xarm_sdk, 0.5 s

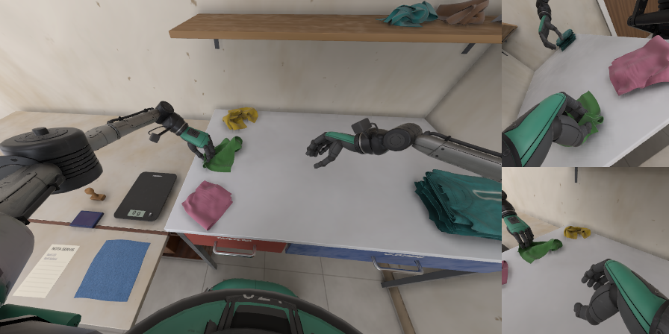R 500 -155 955, -12 48 -87, 96 26 1, 40, tips 15 20 124, 21 75 125, 4 75 125, -12 75 121, -27 77 109. L 561 249 852, -1 -6 -100, 9 99 -6, 0, tips 17 -46 121, 21 -61 126, 3 -58 125, -13 -53 122, -27 -55 109. Base. Head 6 46. Camera 110 8 1353, 64 7 -76, 10 -99 -1
right.set_servo_cartesian([500.3, -155.5, 955.4, 179.5, -29.9, 105.5])
right.set_gripper_position(352)
right.move_thumb(14.9, 19.8, 123.8)
right.move_index(21.2, 74.6, 125.2)
right.move_middle(3.7, 74.5, 124.8)
right.move_ring(-12.4, 74.9, 121.5)
right.move_little(-27.4, 77.0, 109.4)
left.set_servo_cartesian([561.0, 248.8, 851.5, -176.4, -0.3, 174.9])
left.set_gripper_position(0)
left.move_thumb(16.7, -45.9, 120.9)
left.move_index(20.7, -60.7, 125.7)
left.move_middle(3.5, -58.4, 125.1)
left.move_ring(-12.9, -53.3, 122.1)
left.move_little(-27.3, -55.3, 109.4)
base.move(0.0, 0.0, 0.0)
head.move(5.8, 45.8)

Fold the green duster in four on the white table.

right.set_servo_cartesian([500.1, -155.6, 955.5, 179.5, -29.9, 105.5])
right.set_gripper_position(354)
right.move_thumb(15.0, 19.5, 123.9)
right.move_index(21.1, 74.7, 125.2)
right.move_middle(3.8, 74.1, 124.8)
right.move_ring(-12.4, 75.0, 121.4)
right.move_little(-27.4, 76.8, 109.4)
left.set_servo_cartesian([564.2, 238.3, 898.8, -177.1, -0.3, 184.9])
left.set_gripper_position(2)
left.move_thumb(18.4, -66.7, 111.0)
left.move_index(19.9, -42.4, 118.6)
left.move_middle(4.1, -50.8, 121.9)
left.move_ring(-12.8, -53.0, 122.1)
left.move_little(-27.2, -55.2, 109.4)
base.move(-0.1, 0.2, 0.0)
